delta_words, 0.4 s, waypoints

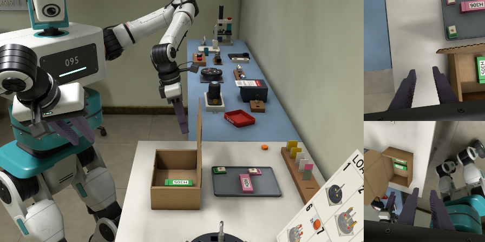R -219 391 716, 18 80 57, -98 21 1, 26. L 11 563 1105, 25 97 -1, 3 -1 -100, 38. Base. Camera 680, 0 44 90, 100 0 0

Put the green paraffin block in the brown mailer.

R right 0 tipaway 0 L right 70 down 4 away 33 ccw 2 tipleft 9 B500500500
